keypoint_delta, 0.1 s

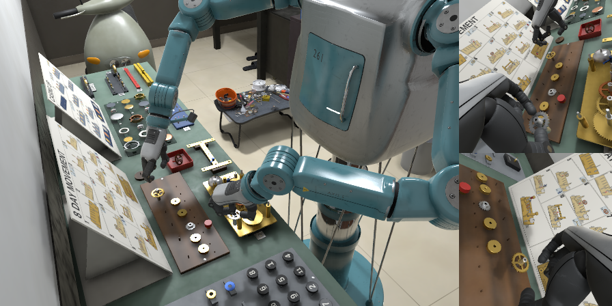R -230 646 795, -4 100 1, -36 -1 -93, 28, tips 16 17 106, 16 76 107, 6 43 74. L -14 597 576, 5 99 15, 96 0 -28, 14, tips 17 -26 107, 18 -65 108, 6 -45 63. Base. Camera 717, -2 59 81, 100 4 0

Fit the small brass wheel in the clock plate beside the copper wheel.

R481504486524500487526500496t500500500i500500500m500500500 L500500500487500504513500497t500498498i501506497m500500500
